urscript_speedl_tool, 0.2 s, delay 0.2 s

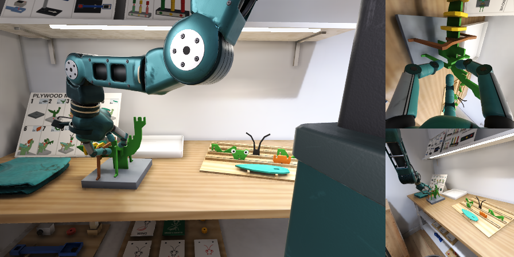R -242 183 543, 9 71 70, 51 -64 58, 29, tips 0 -23 152, 20 11 153, -19 11 152. Base. Camera 1073, 0 24 97, 100 0 0

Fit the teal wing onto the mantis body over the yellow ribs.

speedl(in_tool([-0.177, 0.117, 0.038, 0.05, -0.37, 0.09]), a=5)
rq_move(114)
set_thumb([0.000, -0.055, 0.000])
set_index([0.046, 0.026, 0.001])
set_middle([-0.045, 0.026, 0.000])
set_base([0.000, 0.000, 0.00])
